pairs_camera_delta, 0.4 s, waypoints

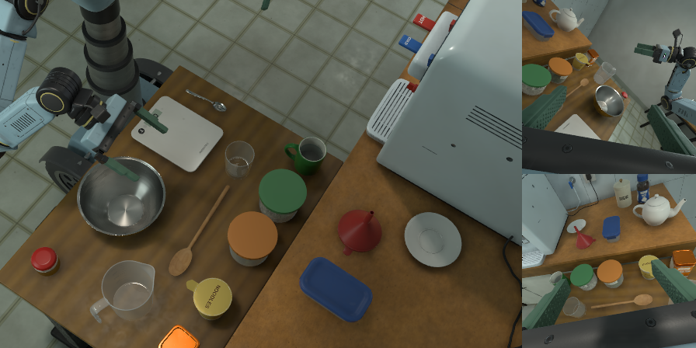R -233 -45 1278, 74 55 39, -42 83 -37, 110. L -42 -415 1438, -28 95 -10, -87 -30 -40, 110. Camera 1587, 10 -44 -89

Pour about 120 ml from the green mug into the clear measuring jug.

R: position x=+62 y=+5 z=+53 rotation rx=+12.7 ry=+1.3 rz=-0.8 | L: position x=+0 y=+0 z=+0
